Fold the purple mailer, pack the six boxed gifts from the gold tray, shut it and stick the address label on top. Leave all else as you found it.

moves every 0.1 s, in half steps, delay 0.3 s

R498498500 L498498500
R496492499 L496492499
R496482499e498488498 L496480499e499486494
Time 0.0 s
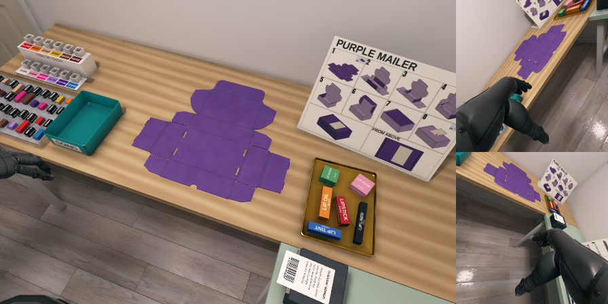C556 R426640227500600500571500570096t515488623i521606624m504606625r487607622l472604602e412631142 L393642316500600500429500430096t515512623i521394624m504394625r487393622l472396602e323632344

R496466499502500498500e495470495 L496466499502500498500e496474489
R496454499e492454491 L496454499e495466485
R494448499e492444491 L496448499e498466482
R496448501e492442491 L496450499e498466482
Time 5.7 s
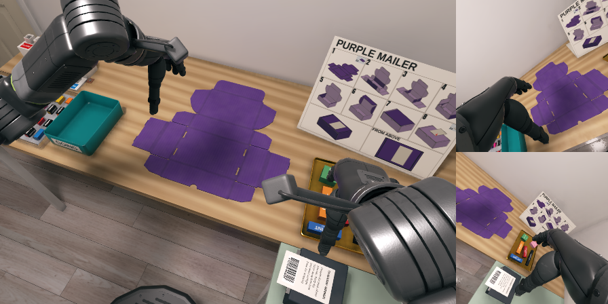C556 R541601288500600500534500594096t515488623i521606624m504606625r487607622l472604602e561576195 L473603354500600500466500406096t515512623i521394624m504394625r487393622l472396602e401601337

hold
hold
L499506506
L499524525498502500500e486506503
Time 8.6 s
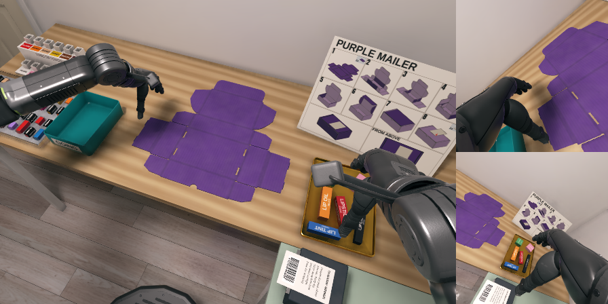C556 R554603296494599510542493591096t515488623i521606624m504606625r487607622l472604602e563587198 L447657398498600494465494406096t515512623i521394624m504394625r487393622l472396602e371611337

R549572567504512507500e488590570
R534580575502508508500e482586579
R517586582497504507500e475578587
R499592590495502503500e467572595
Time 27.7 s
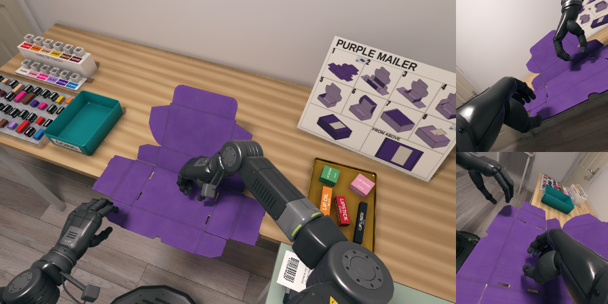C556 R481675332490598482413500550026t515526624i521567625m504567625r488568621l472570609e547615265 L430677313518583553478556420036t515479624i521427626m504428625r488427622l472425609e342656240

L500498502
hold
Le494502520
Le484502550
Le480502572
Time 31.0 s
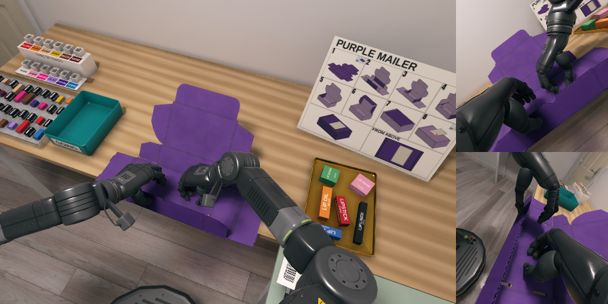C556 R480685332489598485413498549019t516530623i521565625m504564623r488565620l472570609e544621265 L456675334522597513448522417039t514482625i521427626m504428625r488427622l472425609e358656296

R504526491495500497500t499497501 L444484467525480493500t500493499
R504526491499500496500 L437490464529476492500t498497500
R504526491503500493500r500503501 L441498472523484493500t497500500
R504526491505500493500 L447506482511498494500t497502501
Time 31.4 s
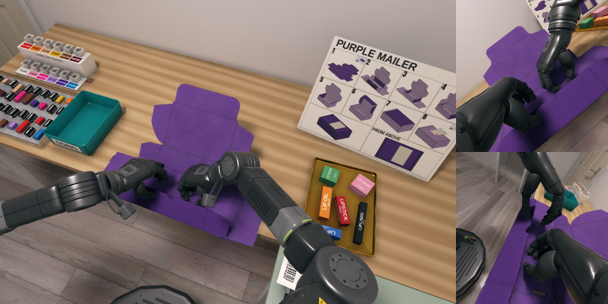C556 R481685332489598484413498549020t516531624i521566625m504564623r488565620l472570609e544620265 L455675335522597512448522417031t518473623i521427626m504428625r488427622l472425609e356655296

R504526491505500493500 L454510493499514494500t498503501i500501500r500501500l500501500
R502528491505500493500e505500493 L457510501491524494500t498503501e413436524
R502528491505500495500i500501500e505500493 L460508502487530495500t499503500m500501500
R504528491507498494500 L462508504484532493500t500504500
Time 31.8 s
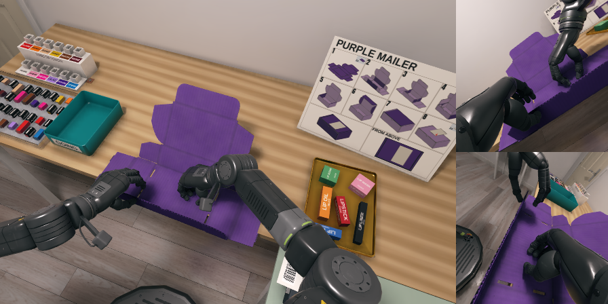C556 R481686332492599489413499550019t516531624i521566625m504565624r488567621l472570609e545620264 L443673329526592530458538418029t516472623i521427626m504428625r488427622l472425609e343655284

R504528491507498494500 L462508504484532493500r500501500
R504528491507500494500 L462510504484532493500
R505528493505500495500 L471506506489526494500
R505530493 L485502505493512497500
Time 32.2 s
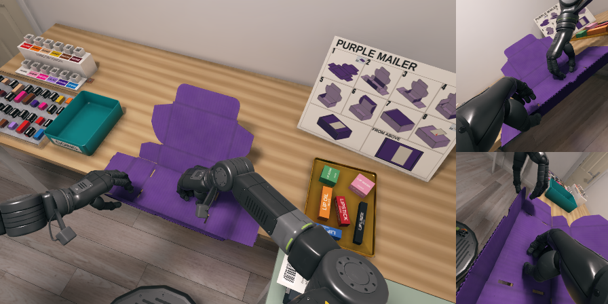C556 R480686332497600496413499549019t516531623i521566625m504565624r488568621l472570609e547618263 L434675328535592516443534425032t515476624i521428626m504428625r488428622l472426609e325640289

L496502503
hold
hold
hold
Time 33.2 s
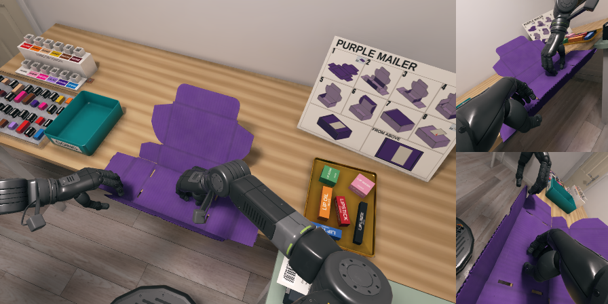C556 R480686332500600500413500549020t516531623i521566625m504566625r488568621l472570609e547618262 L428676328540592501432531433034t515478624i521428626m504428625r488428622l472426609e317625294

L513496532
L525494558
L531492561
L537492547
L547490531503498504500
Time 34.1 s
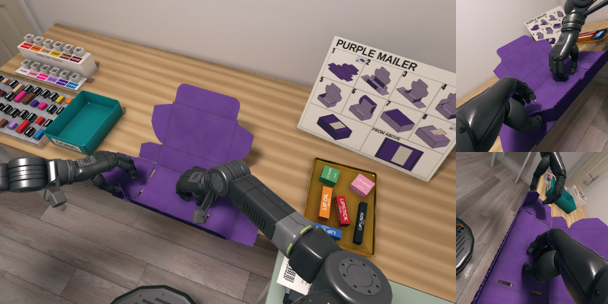C556 R480686332500600500413500549020t516531623i521566625m504566625r488568621l472570609e547618262 L436674340539592502432531433036t514480624i521428626m504428625r488428622l472426609e325629303

L540508465513476512500t502497500e566566474
L520506477508484509500t502498500e541538479
L505502495500494502500t502499500e511510494
L488498519491510496500t502500500
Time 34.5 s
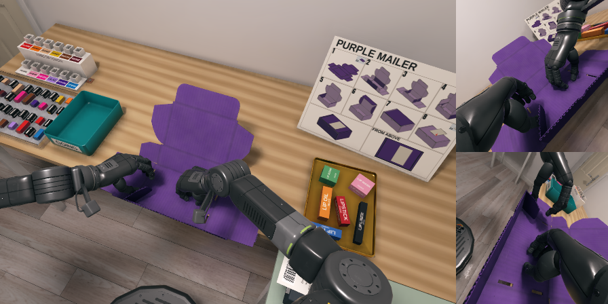C556 R480686332500600500413500549020t516531623i521566625m504566625r488568621l472570609e547618262 L448674338531594513438530428034t514478624i521428626m504428625r488428622l472426609e340643303

L468496542481522490500
L443498557477528488500t501501500
L425500563477528488500t500503500m500499500r500499500e419382542
L432502565481520490500t499503500e441390539
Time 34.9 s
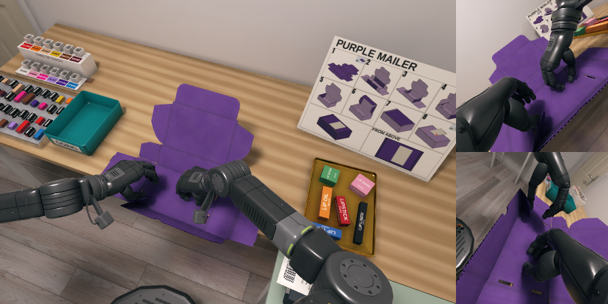C556 R480686332500600501413499549020t516531623i521566625m504566625r488568621l472570609e547618262 L450675336529595514440530426032t515475624i521428626m504428625r488428622l472426609e343645302

L450504564486512493500e471414535
L461506559489510494500e491432533
L467506558491506496500t500501500i500498500m500499500r500499500l500499500e499454525
L470508560491504498500e505484513
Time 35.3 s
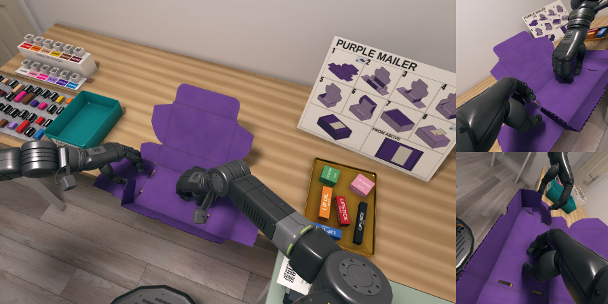C556 R480686332500600500413500549020t516531623i521566625m504566625r488568621l472570609e547618262 L437675347537593494429524434035t516478624i521428626m504428625r488428622l472426609e328624310

L473510557491506498500t500501500r500499500e509512502
L475510556491508496500t500501500m500499500r500499500l500499500e516532497
L483516563491510496500l500499500
L491524571489512496500t500501500
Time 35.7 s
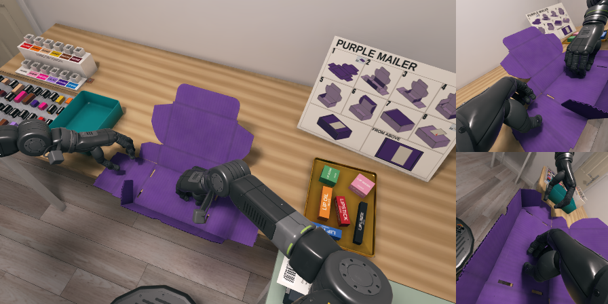C556 R480686332500600500413500549020t516531623i521566625m504566625r488568621l472570609e547618262 L428676359540591486426522436037t515479624i521427626m504427625r488427622l472425609e327614316

L511530563489512498500
L532532546492512502500
L549522518496508503500
L553506491
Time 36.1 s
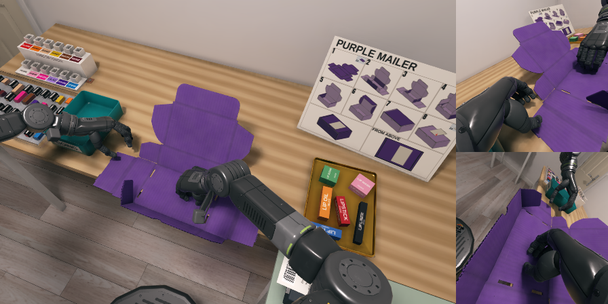C556 R480686332500600500413500549020t516531623i521566625m504566625r488568621l472570609e547618262 L424680372541588476422520440038t515480624i521426626m504426625r488426622l472424609e334622317

L540494469502496500500
L526484458504490499500
L517476443506484501500e447466491
L519470435509480502500e446450497
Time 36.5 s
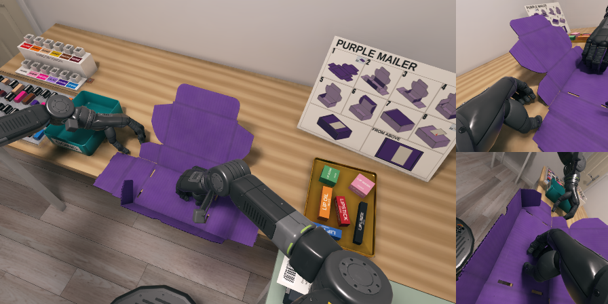C556 R480686332500600500413500549020t516531623i521566625m504566625r488568621l472570609e547618262 L432684377539587470419517444039t515480624i521426626m504426625r488426622l472424609e346627322

L525474446507480503500
L532482458505484503500
L534486468505486505500
L537492474506482507500i501499500
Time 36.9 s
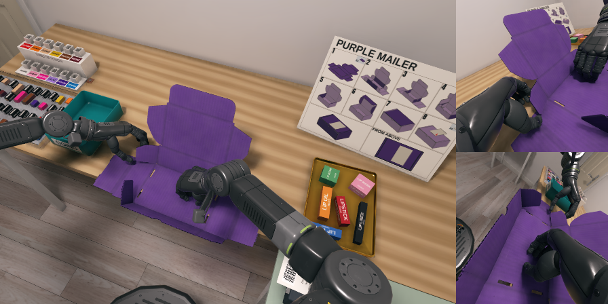C556 R480686332500600500413500549020t516531623i521566624m504566625r488568621l472570609e547618262 L437680366541589479425520437039t515480624i521427625m504426625r488426622l472424609e337620320

L549498480507476513500
L561510487510470516500
L570522502510468518500i501498500
L563530509510470518500
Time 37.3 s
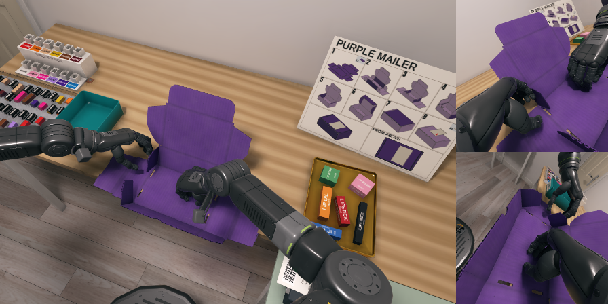C556 R480686332500600500413500549020t516531623i521566625m504566625r488568621l472570609e547618262 L443676358540591488433520429039t515480624i521427625m504426625r488426622l472424609e336621320

L537520511i500498500
L501504504501498504500
L458480496495514497500i499500500
L440460488492524493500r500502500l500502500
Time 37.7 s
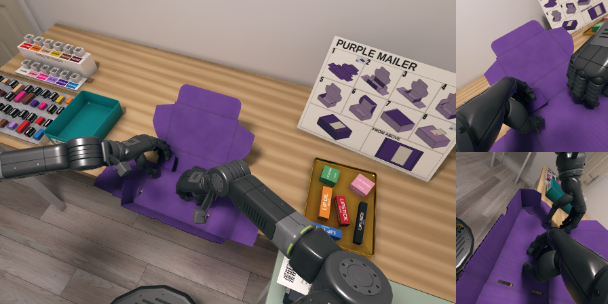C556 R480686332500600500413500549020t516531623i521566625m504566625r488568621l472570609e547618262 L456680358530595501447518417039t515480624i522426625m504426625r488426622l472424609e352636318

L461444482496530501500t500494499i500503500m500501500
R505518495 L495442475500532508500t501488498i500506499m500503499r500503500l500503500
R507480494500504500500 L515448472501532512500t501479495i500510498m500505499
R511448496500510502500t499496501 L517462474501532512500t501482496i499509498m500506499r500502500l500502500
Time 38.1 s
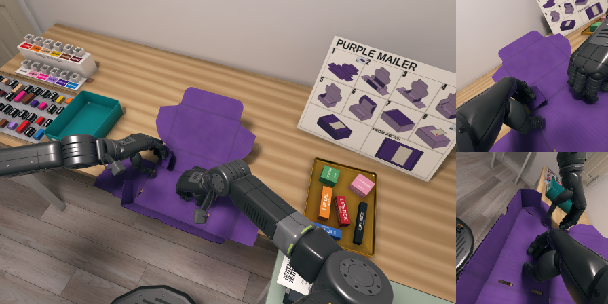C556 R480686332500600500413500549020t516531623i521566625m504566625r488568621l472570609e547618262 L451676356531595498441517421039t515480624i521426625m504426625r488426622l472424609e345631318

R517436494501516506500m500501500 L512480479504532509500t499507502i500497501m500499501r500501500
R525450482500524508500t500497500i500502500m500502500r500501500l500501500 L507496484506532507500i500496502m500500501r500501500
R533466475501530512500t500497500r500502500l500502500 L505502487506532507500
R541474473501532514500t500497500i500503500m500503500r500503500l500503500 L508506488508532507500t500505501l500501500
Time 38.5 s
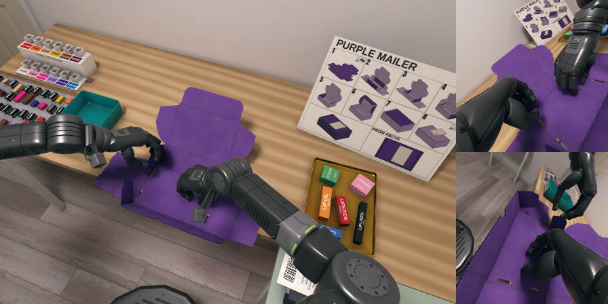C556 R481681332500600500415500552024t515528624i521567625m504567625r488568621l472570609e549616261 L451666351523597492423513437014t516462621i521435624m504431624r488429622l472427609e344621324

R543478473501532514500t500498500m500502500e530482439 L510512488508532507500m500501500
R541478473501534514500t500498500i500502500m500502500r500502500l500502500 L510514488505532505500i500501500r500501500
R534482468499534515500t500498500 L508514488507532505500
R527484462501532514500 L507514486508532507500t500499500m500501500
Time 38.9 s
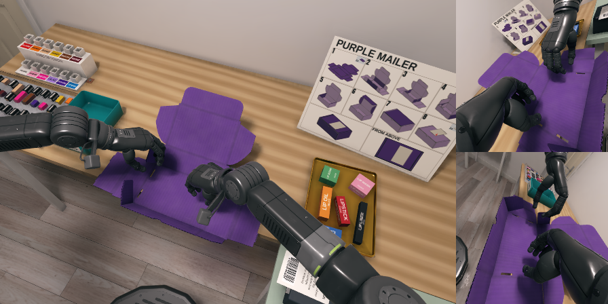C556 R488673328492600501427493568029t515525624i521569625m504569625r488570621l472571609e556612250 L452666348515598492410511458030t515475624i521431626m504431625r488430622l472428609e346618327

R522484457505532515500 L509516486508532507500
R516488450507530515500 L508516488508532507500
R508490443509530514500 L507516486506532507500i500501500r500501500l500501500
R501494438512530516500 L505516487506532507500
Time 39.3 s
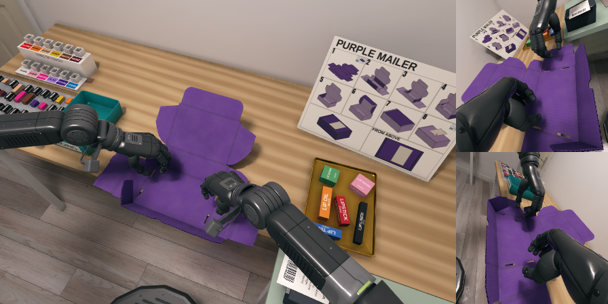C556 R496669321482598505448486584033t515523624i521571625m504571625r488572621l472573609e561609236 L454670345509599494402508481029t515475624i521432626m504431625r488431622l472429609e350617329

R495496440512530516500 L506516489507532505500t500499500m500501500
R493504446509526514500 L505524493507528505500e526500507
R491522465506518511500 L505548493505518503500
R489538488503510505500 L501566496
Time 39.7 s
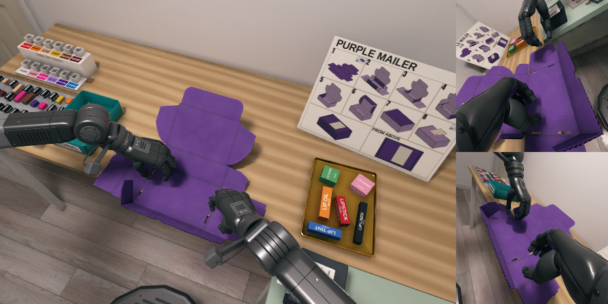C556 R498667310473595517471475592034t515523624i521571625m504571625r488572621l472573609e563608218 L456674343503600497400503506028t515474624i521432626m504432625r488432622l472429609e356617331

R488546509500512502500 L499566496
R488540519500514500500 L498548500500500500500
R493522514500510498500 L496532499
Lt498499500
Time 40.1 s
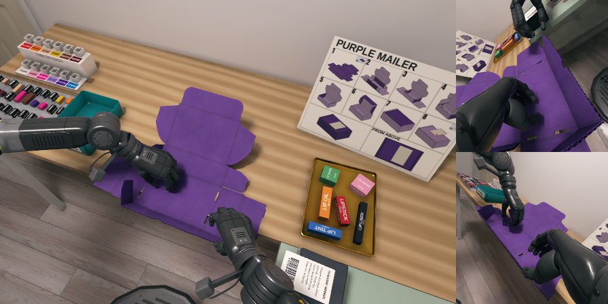C556 R497671302468591526486469594034t515523624i521571625m504571625r488572621l472573609e561611208 L457683342500600500402500520026t515474624i521433626m504433625r488432622l472430609e360620331

L494532499t499496499i500502500
Lt499491498i500504499m500502499
Lt500488498i500504499
Lt500486497i500505499m500503499
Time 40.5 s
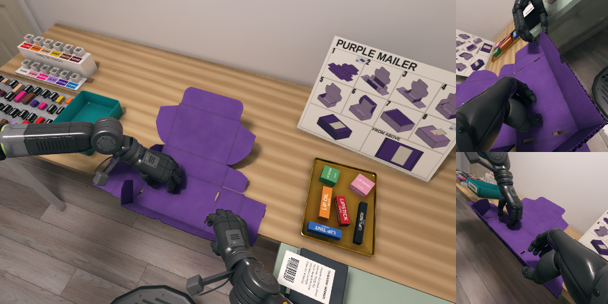C556 R495676304470591528493469595034t515522625i521571625m504571625r488572621l472573609e558619209 L458685342500600501402500520028t516476624i521433625m504433625r488432622l472430609e362622331

R499500506 Lt500484497i500506499
hold
Lt500490498
Lt500498500i500501500
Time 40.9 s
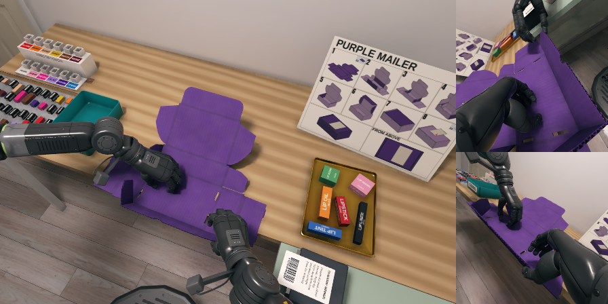C556 R495676305471591528493469595034t515522625i521571625m504571625r488572621l472573609e558619209 L458685342500600501402500520027t516476624i521434625m504435624r488432622l472430609e362622331

Rt500501500 Lt499504501i500498501m500498501
R499498504 Lt499507502i500497501m500497501
R501494526 Lt499508502
R506490556 Lt499509503i500496502
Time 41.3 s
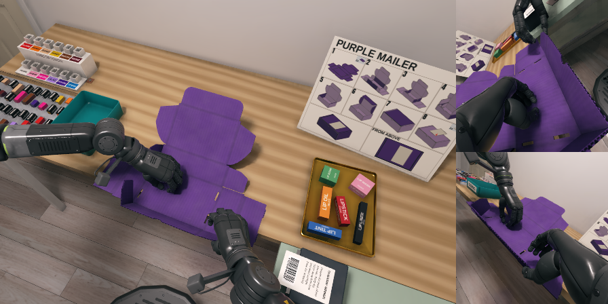C556 R496676305470591528493469595034t515522625i521571625m504571625r488572621l472573609e558620209 L459686342502600500402502520010t516463621i521438623m504437624r488432622l472430609e362622330

R494486571500504498500
R474484569499508494500 Lt499510503
R450488553500514490500e468560562
R436496536501522484500e451574557
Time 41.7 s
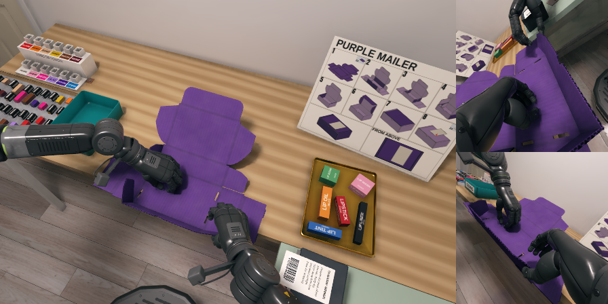C556 R496675310471591528493469595035t515521625i521571625m504571625r488572621l472573609e558621213 L459686342503600500402502520011t516463621i521437623m504436624r488432622l472430609e361622330

R429508513500526482500t502503499e434586547
R427520493499524484500
R444520487499518488500t503502499 Lt499510503
Rt502500500 Lm500498501
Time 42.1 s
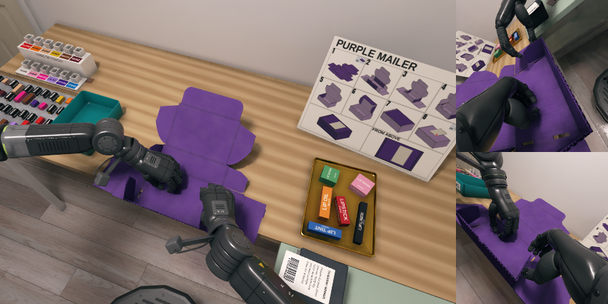C556 R488673321480593530500469595035t513521625i521571625m504571625r488572621l472573609e551632226 L459686342502600500402502520012t516463622i521438624m504435624r488432622l472430609e361622330

R520496508497494507500
R559484518494482518500t501498501
R589484516493476524500 Li500496501
R599494506491472524500t499497500i500501500m500501500r500501500l500501500
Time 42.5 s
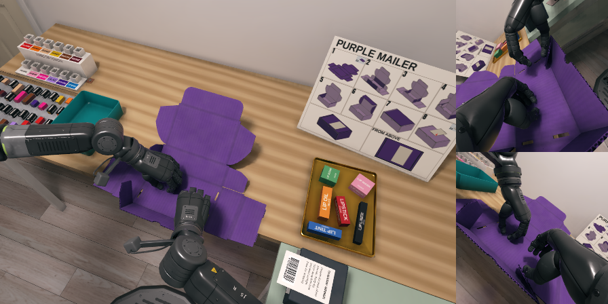C556 R478676320492594532509469595031t515525623i521571625m504571625r488572621l472573609e540645230 L459686342503600500402502520012t516463622i521437624m504435624r488432622l472430609e361622330

R595500507494478520500t499498500
R585502515495484515500t499499500
R573506517495488513500t500499500i500501500m500502500r500501500l500502500
R561506520496492511500e523434524
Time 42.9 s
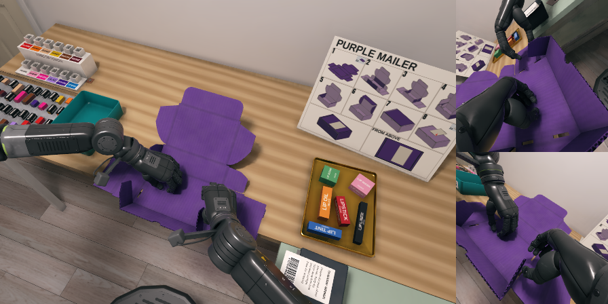C556 R493674322474594523497475597034t516523624i521571625m504571625r488572621l472573609e555627226 L459686342502600500402502520012t516463622i521437624m504435624r488432622l472430609e361622330

R546506517498496509500t500499500m500501500e516444527
R538504516499498504500
R538504516499498504500
R536506517497496505500
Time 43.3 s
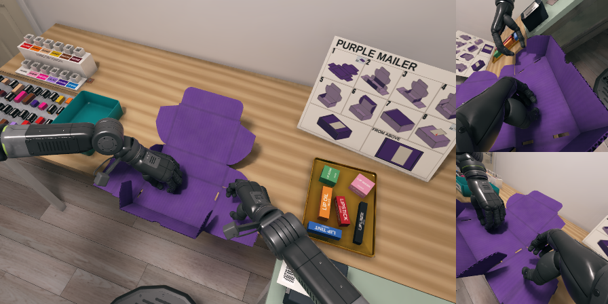C556 R508675324463591517490477597037t515521624i521572625m504573625r488573621l472575609e562611227 L459686342502600500402502520012t516463622i521437624m504435624r488432622l472430609e361622330

R539506520497494505500t500499500i500501500m500501500r500501500
R553514530495492507500
R560520543491490506500
R544530554481490498500
